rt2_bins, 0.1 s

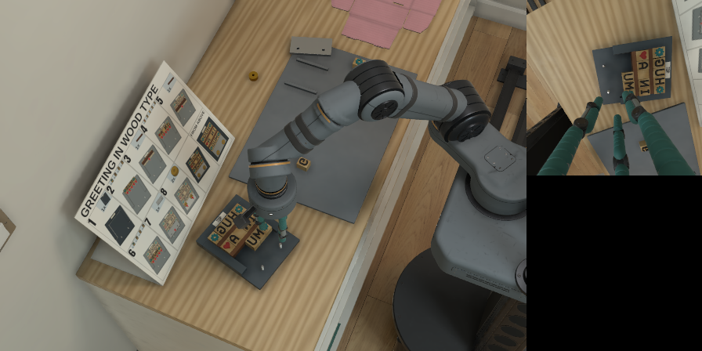R 486 226 100, 0 0 -100, 94 35 0, 46. Base. Camera 142 825 1644, 24 -40 -88, -91 -41 -6

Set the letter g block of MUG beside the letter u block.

0 129 115 129 129 128 171 164 128 128 128
